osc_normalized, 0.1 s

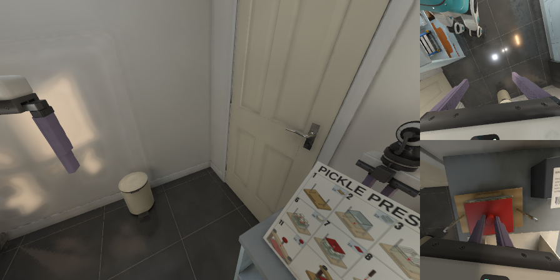R 480 -485 106, 0 0 -100, -95 -32 0, 27. L 360 356 331, 0 0 -100, -29 96 0, 128. Base. Camera 160 3 524, 86 3 -51, 3 -100 0

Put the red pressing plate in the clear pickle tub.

[0.000, -0.001, -0.018, 0.000, 0.000, 0.000, 0.66, 0.000, 0.000, 0.000, 0.000, 0.000, 0.000, -1.00, 0.000, 0.000, 0.000]
